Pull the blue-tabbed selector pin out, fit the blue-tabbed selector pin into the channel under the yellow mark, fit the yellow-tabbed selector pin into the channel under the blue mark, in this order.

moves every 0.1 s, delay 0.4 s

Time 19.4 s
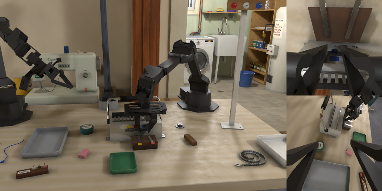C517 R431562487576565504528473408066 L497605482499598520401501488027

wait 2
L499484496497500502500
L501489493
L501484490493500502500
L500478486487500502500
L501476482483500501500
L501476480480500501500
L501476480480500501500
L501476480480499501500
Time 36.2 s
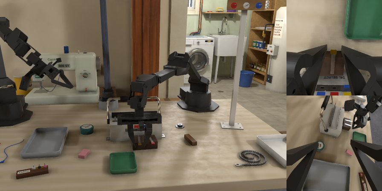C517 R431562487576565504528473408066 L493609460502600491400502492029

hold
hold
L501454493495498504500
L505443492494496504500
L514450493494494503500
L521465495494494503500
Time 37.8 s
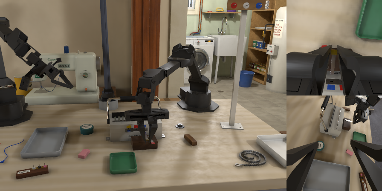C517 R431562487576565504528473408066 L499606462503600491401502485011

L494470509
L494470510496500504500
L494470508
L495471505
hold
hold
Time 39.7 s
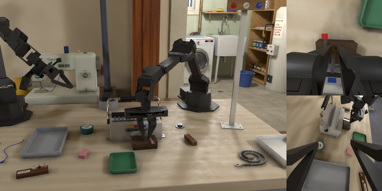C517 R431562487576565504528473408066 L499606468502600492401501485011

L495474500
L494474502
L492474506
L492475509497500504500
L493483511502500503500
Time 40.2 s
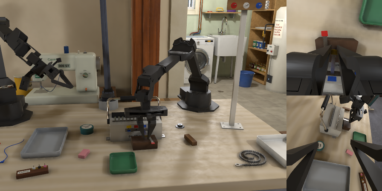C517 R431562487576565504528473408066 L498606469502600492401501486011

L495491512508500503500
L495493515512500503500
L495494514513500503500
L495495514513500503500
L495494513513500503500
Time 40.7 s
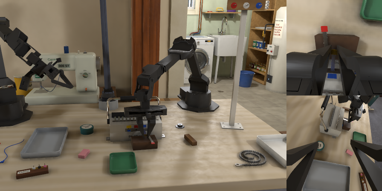C517 R431562487576565504528473408066 L498606472502600493401501486011

L494494514513500503500
L493492515513500503500
L491485516508500504500
L490478516503500504500
L489476515
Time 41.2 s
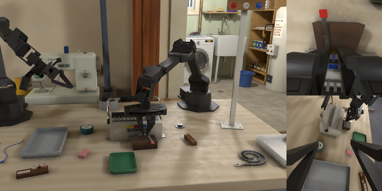C517 R431562487576565504528473408066 L498606477500599511401502486011

L489476514498500504500
L489476511
hold
hold
L492476503497500503510
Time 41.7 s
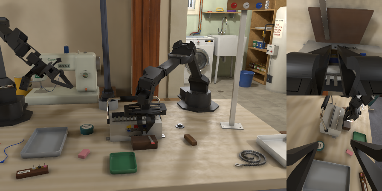C517 R431562487576565504528473408066 L497606482499598521401502485011

L495476499496500503519
hold
hold
hold
L497476497496500503500
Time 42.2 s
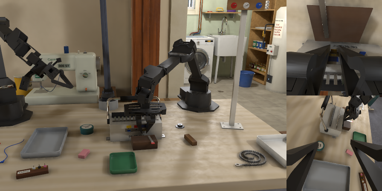C517 R431562487576565504528473408066 L497606482498598519401501485021

L499468491494500504500
L502459483492500505523
L503447474488500507500
L504437468486500508535
L503429467484500509500
L502426469484500510500
L502431474485500510500
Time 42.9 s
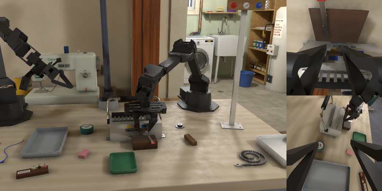C517 R431562487576565504528473408066 L497604480497598518401499486036

L501440480487500508500
L501451487
L500460493492500505500
hold
hold
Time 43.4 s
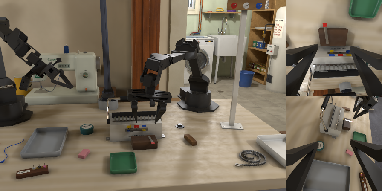C517 R431562487576565504528473408066 L498589470489599505401490486066

hold
hold
hold
hold
hold
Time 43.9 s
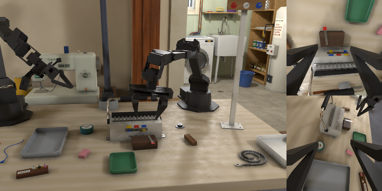C517 R431562487576565504528473408066 L499586468488599502402488487066

hold
hold
hold
hold
hold
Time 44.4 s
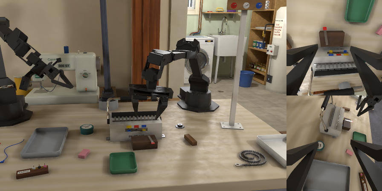C517 R431562487576565504528473408066 L499586468488599502402488487066

done
